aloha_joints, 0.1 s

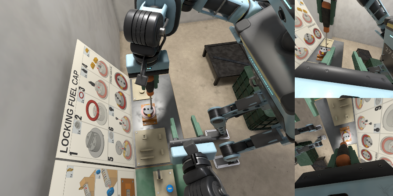R joints 149 7 -91 69 -68 100 -26, 547 -4 216, 0 0 -100, 100 -1 0, 29. L joints 82 54 -36 118 -54 57 -45, 460 117 171, -1 -97 -25, -100 1 1, 54. Torso joints 290. Base. Camera 558 311 649, 0 -53 -85, -99 11 -7
[1.433, 0.944, -0.631, 2.051, -0.947, 0.993, -0.791, 0.49, 2.596, 0.117, -1.594, 1.199, -1.187, 1.744, -0.454, 0.26, 0.290, 0.000, 0.000, 0.000]

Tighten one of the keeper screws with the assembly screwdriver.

[1.433, 0.943, -0.631, 2.051, -0.948, 0.993, -0.791, 0.49, 2.588, 0.122, -1.580, 1.204, -1.199, 1.751, -0.564, 0.00, 0.290, 0.000, 0.000, 0.000]
